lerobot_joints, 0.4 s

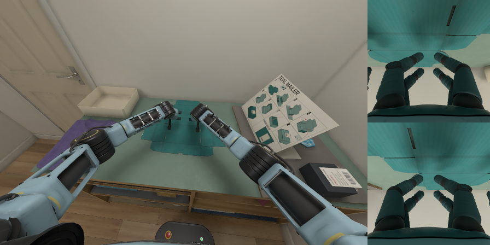R joints 57 -2 -57 47 15 -59 -41, 698 -29 66, 64 -1 -77, 1 100 0, 20, tips 19 -18 131, 19 18 131, -19 18 131, -19 -18 131. L joints 62 20 -73 63 33 -54 -39, 700 126 68, 64 -1 -77, 2 100 0, 19, tips 19 18 131, 19 -18 131, -19 -18 131, -19 18 131. Torso joints 765. Base. Camera 135 8 615, 68 6 -73, 9 -100 0
{"right_j1.pos": 56.7, "right_j2.pos": -1.6, "right_j3.pos": -57.1, "right_j4.pos": 47.3, "right_j5.pos": 14.9, "right_j6.pos": -59.2, "right_j7.pos": -41.3, "right_grip.pos": 18, "right_thumb_x.pos": 18.6, "right_thumb_y.pos": -18.2, "right_thumb_z.pos": 131.3, "right_index_x.pos": 18.6, "right_index_y.pos": 18.0, "right_index_z.pos": 131.3, "right_middle_x.pos": -18.6, "right_middle_y.pos": 18.0, "right_middle_z.pos": 131.3, "right_ring_x.pos": -18.6, "right_ring_y.pos": -18.0, "right_ring_z.pos": 131.3, "left_j1.pos": 61.9, "left_j2.pos": 19.8, "left_j3.pos": -73.1, "left_j4.pos": 62.7, "left_j5.pos": 33.3, "left_j6.pos": -54.5, "left_j7.pos": -39.0, "left_grip.pos": 17, "left_thumb_x.pos": 18.6, "left_thumb_y.pos": 17.7, "left_thumb_z.pos": 131.1, "left_index_x.pos": 18.6, "left_index_y.pos": -17.6, "left_index_z.pos": 131.1, "left_middle_x.pos": -18.6, "left_middle_y.pos": -17.6, "left_middle_z.pos": 131.1, "left_ring_x.pos": -18.6, "left_ring_y.pos": 17.6, "left_ring_z.pos": 131.1, "t1.pos": 765.0, "forward.pos": 0.0, "left.pos": 0.0, "turn_left.pos": 0.0}

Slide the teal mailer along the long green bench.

{"right_j1.pos": 55.5, "right_j2.pos": -5.3, "right_j3.pos": -58.1, "right_j4.pos": 37.7, "right_j5.pos": 12.8, "right_j6.pos": -51.6, "right_j7.pos": -40.0, "right_grip.pos": 18, "right_thumb_x.pos": 18.6, "right_thumb_y.pos": -18.9, "right_thumb_z.pos": 131.2, "right_index_x.pos": 18.6, "right_index_y.pos": 18.3, "right_index_z.pos": 131.4, "right_middle_x.pos": -18.6, "right_middle_y.pos": 18.3, "right_middle_z.pos": 131.4, "right_ring_x.pos": -18.6, "right_ring_y.pos": -18.3, "right_ring_z.pos": 131.3, "left_j1.pos": 58.7, "left_j2.pos": 17.3, "left_j3.pos": -74.0, "left_j4.pos": 56.6, "left_j5.pos": 30.7, "left_j6.pos": -48.8, "left_j7.pos": -38.3, "left_grip.pos": 17, "left_thumb_x.pos": 18.6, "left_thumb_y.pos": 17.9, "left_thumb_z.pos": 131.1, "left_index_x.pos": 18.6, "left_index_y.pos": -18.1, "left_index_z.pos": 130.8, "left_middle_x.pos": -18.6, "left_middle_y.pos": -18.1, "left_middle_z.pos": 130.8, "left_ring_x.pos": -18.6, "left_ring_y.pos": 18.1, "left_ring_z.pos": 130.7, "t1.pos": 765.0, "forward.pos": 0.1, "left.pos": 0.2, "turn_left.pos": 0.0}
